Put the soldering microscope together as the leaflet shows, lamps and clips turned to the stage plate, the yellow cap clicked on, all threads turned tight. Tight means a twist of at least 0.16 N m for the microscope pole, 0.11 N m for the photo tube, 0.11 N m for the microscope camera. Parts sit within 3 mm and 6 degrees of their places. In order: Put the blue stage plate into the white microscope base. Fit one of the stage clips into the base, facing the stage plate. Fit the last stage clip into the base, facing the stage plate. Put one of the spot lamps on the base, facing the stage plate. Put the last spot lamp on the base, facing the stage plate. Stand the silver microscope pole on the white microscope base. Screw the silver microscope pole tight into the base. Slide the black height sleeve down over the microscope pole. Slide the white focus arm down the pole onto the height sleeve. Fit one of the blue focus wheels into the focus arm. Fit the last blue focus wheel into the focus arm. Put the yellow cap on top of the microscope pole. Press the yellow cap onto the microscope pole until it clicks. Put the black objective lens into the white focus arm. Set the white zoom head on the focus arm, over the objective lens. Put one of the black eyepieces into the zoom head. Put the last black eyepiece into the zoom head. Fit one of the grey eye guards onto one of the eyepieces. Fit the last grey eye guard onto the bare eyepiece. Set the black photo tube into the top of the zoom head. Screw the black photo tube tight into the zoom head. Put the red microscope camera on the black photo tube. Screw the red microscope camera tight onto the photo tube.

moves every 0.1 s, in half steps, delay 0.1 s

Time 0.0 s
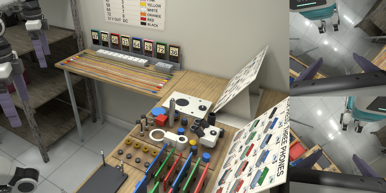C534 R401606391500600500476500597128e358559332 L390600476500600500476500597128e327555510

hold
R500496500 L500496500
R500488500e500488500 L500488500e500488500
R500476500e500474500 L500476500e500474500
R500464500e500462500 L500464500e500462500
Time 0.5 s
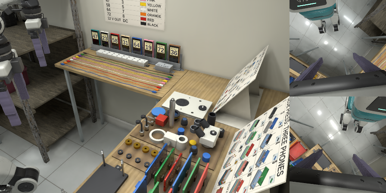C534 R401603391500600500476500597128e358556332 L390597476500600500476500597128e327552509

R500454500e500458502 L500454500e500458498
R500448500e500456504 L500448500e502458496
R500454500e500458502 L500452500e502460498
R500458500e500460500 L500460500e500460500
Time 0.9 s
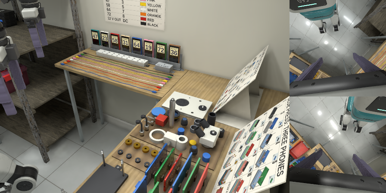C534 R401592391500600500476500597128e358547333 L390587476500600500476500597128e327543509

R500460500e500460500 L500462500e500460500
R500462500e500460498 L500462500e500460502
R500460500e500458500 L500458500e500458500
R500458500e500458500 L500458500e500458500
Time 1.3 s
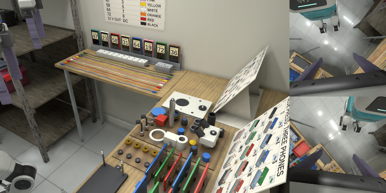C534 R401583391500600500476500597128e358538333 L390578476500600500476500597128e327534509

R500458500e500458500 L500458500e500458500
R500460500e500460498 L500460500e500458500
R500460500e500460500 L500460500e500458500
R500460500e500460500 L500460500e500460500
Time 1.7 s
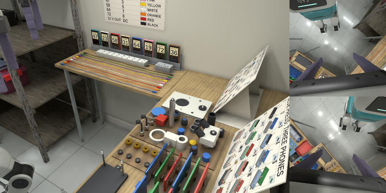C534 R401574391500600500476500597128e358529333 L390569476500600500476500597128e327525509

R500460500e500460500 L500460500e500460500
R500462500e500460500 L500462500e500460502
R500466500e500460498 L500466500e498460504
R500474500e500464496 L500476500e498462506
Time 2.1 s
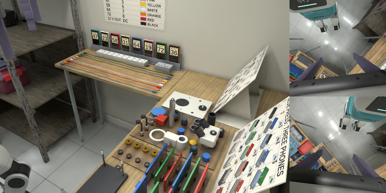C534 R401566391500600500476500597128e358520333 L390560476500600500476500597128e327516509

R500486500e500480496 L500488500e498478504
hold
hold
hold
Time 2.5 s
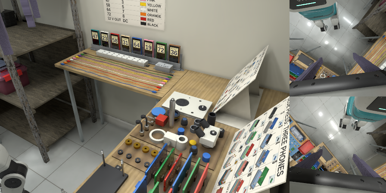C534 R401564391500600500476500597128e358518332 L390559476500600500476500597128e327513510

hold
L500498500 B501500501
B509500506
B523500514
B538501522
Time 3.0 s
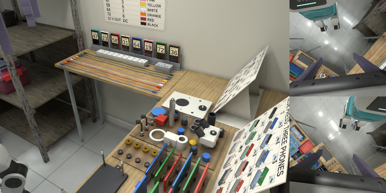C534 R403564392500600500475500597128e364518335 L391558477500600500475500597128e329513511

B550501529
L504502504 B557502533
R502500502 B558502534
R500500502 B554502532
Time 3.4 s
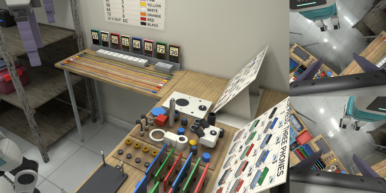C534 R427564409500600500466500594128e394518348 L407559492500600500466500594128e343513521

B546501528
B535501521
B521500513
R496498496 B508500503
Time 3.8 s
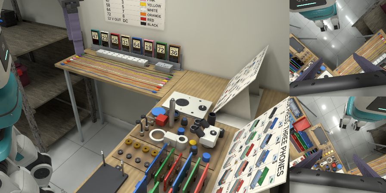C534 R446565425500600500459500591128e415518360 L420559506500600500459500591128e351513528

B506500491
R496498496 B513500479
B524499468
L510504502 B534499458
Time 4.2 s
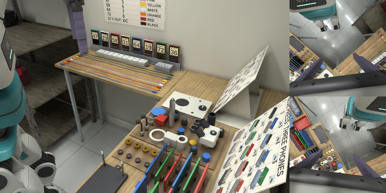C534 R448564422500600500463500593128e415518357 L425558504501600500463500593128e362513529

R504502498 B542498448
L502500498 B548497440
B553497433
B557497427
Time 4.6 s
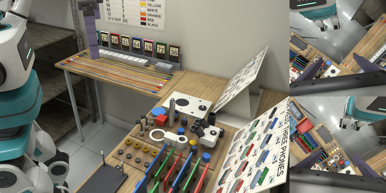C534 R462564409500600500478500598128e420518351 L454559495500600500478500598128e397513530

L502500498 B560496424
R500500498 B561495422
B560495422
L500500498 B558496425
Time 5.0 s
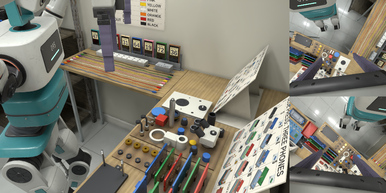C534 R478564389500600500502500600128e423518341 L490559473500600500502500600128e443513520

B555496429
B551497434
B546497441
B539498450
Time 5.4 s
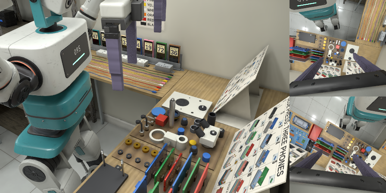C534 R488564367500600500523500597128e424518333 L517559447500600500523500597128e480513504

B531499460
R498498502 B522500471
L496498504 B514500482
R500498504
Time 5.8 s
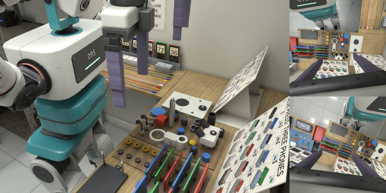C534 R491564355500600500533500594128e424518329 L529559431500600500533500594128e495513494

L498500504
hold
hold
L502500498
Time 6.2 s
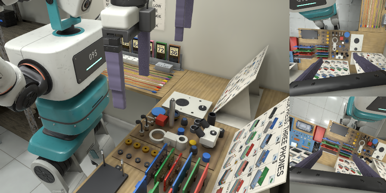C534 R491564355500600500534500594128e424518329 L529559431500600500534500594128e495513495

hold
hold
L500502502500500500460
L498514506500502500460e510508514
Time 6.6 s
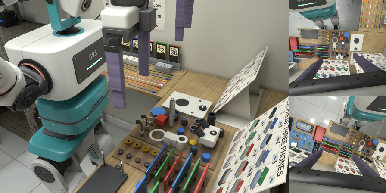C534 R491564355500600500534500594128e424518329 L529559431500600500534500594128e495513495

L494530512500506500460e520516530
L490552522500512500500
L488570532500518500500
L484588540500522500469
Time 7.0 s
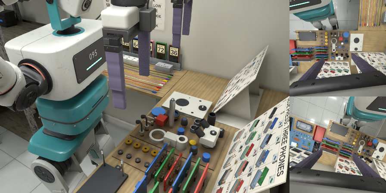C534 R491564355500600500534500594128e424518329 L528570436500600500542500591092e499518504

L483600546500528500500e513534568
L481606548500532502500e511538568
L481606550500532502500e515542564
L481606550500532500500e515546560
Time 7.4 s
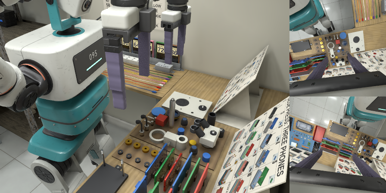C534 R491564355500600500534500594128e424518329 L524592446500600500561500579083e503526518

L481608550500534500500e513550556
L479606550500536500500e511552552
L481606550500536500500e511556548
L481606550502534502500e517570546
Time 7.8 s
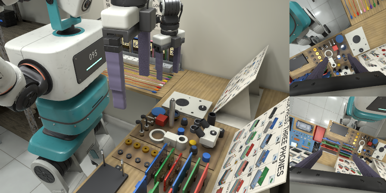C534 R491564355500600500534500594128e424518329 L520616457500600500580500560083e505537530

L481608548502534502500e517580546
L481608546500532500500e509586548
L483606546500530500500e503588546
L484604540500528500500e498582540
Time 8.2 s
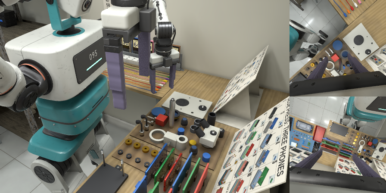C534 R491564355500600500534500594128e424518329 L515640467499600500592501539083e507556540

L486598534500526498500e494574532
L490584524500520498500e496554518
L496566514500512500500e502536504
L498548506500506500500e504530500
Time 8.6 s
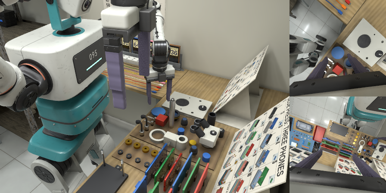C534 R491564355500600500534500594128e424518329 L513658473500600500597500525083e507568544

L500532502e502524502
L500516500
hold
hold
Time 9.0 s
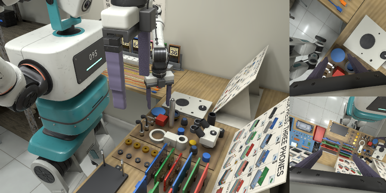C534 R491564355500600500534500594128e424518329 L513663473500600500597500524083e507572544

hold
hold
L502516500
L502534500
L500540500
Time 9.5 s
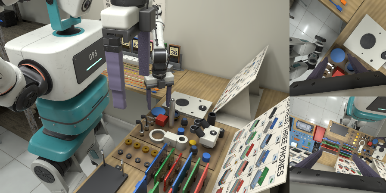C534 R491564355500600500534500594128e424518329 L513666473500600500597500524083e508573543

L500534500
L500520500
hold
hold
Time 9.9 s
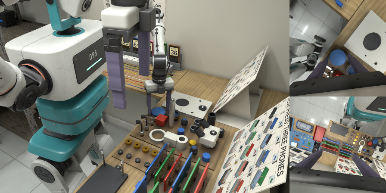C534 R491564355500600500534500594128e424518329 L513671473500600500597500524083e510574542

hold
L500500500502500500475
hold
L500500500500500500500
hold
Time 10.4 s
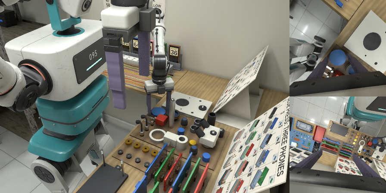C534 R491564355500600500534500594128e424518329 L513671473500600501597500524070e510574542

hold
hold
L500492500
L500478500
L506464502
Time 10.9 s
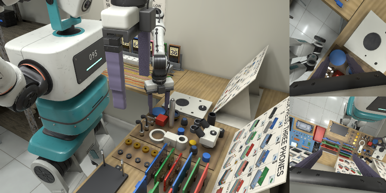C534 R491564355500600500534500594128e424518329 L513670473500600500597500524068e509574543

L514452508
L532450520
L556460535
L579474549
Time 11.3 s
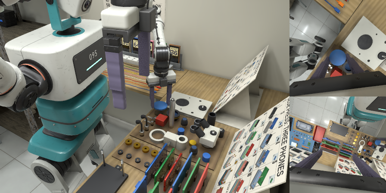C534 R491564355500600500534500594128e424518329 L518660476500600500597500524068e504572548

L591488557e478496518
L593502557
L587514553
L566528541
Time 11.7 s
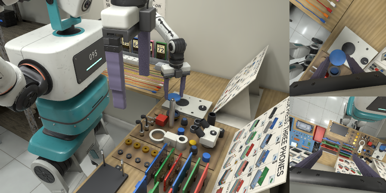C534 R491564355500600500534500594128e424518329 L537658488499600500597501524068e501572550

L542540528
L522542514
L510534504
L502522500
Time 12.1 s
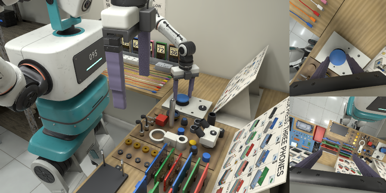C534 R491564355500600500534500594128e424518329 L546666493500600500597500524068e503574549

hold
hold
hold
hold
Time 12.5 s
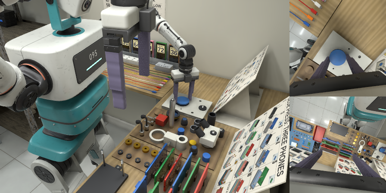C534 R491564355500600500534500594128e424518329 L546668493500600500597500524068e503574549

hold
L500502500
L500506500
L500508500
L500508500
L500506500
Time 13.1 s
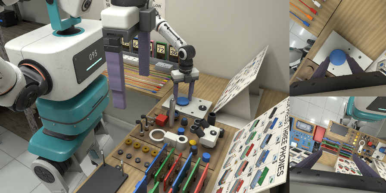C534 R491564355500600500534500594128e424518329 L546669493500600500597500524068e504574548

L498506498
L498506498
hold
hold
